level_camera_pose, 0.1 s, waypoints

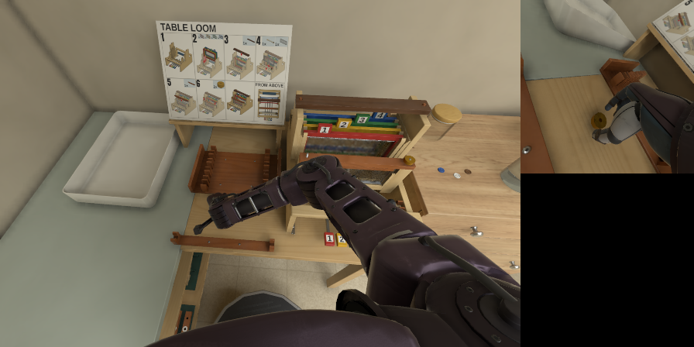R -146 698 313, -1 100 0, -43 0 90, 25, tips 12 13 105, 13 65 105, 5 37 62, -9 34 55, -18 33 50. Base. Head -10 56. Camera 1486, 0 83 56, 100 0 0
R463674328499600500457500590025t500500500i500500500m500500500r500500500l500500500 B500500500 E500500

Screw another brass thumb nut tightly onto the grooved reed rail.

R464677329499600500457500590019t500505500i500495500m500500501 E501499
